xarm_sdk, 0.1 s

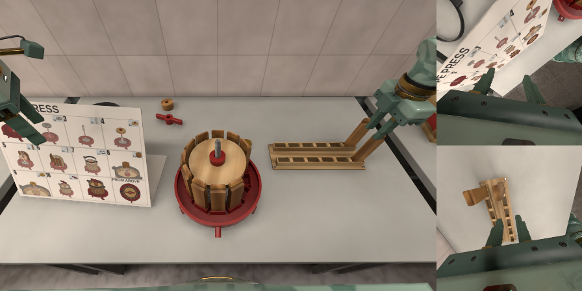R 468 -427 1048, 0 1 -100, -100 -5 0, 27. L 403 373 1139, 0 -1 -100, -85 -52 1, 61. Base. Head -1 52. Camera 120 -1 1434, 62 -1 -79, -1 -100 0
right.set_servo_cartesian([468.0, -427.1, 1047.9, 179.9, 0.6, -87.1])
right.set_gripper_position(207)
left.set_servo_cartesian([402.9, 372.8, 1138.9, 179.7, -0.4, -58.6])
left.set_gripper_position(468)
base.move(0.0, 0.0, 0.0)
head.move(-0.8, 51.9)

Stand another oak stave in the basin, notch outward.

right.set_servo_cartesian([485.8, -469.4, 1039.0, 180.1, 0.1, -89.8])
left.set_servo_cartesian([402.9, 373.2, 1138.6, 179.7, -0.4, -58.6])
base.move(0.0, -0.1, 0.0)
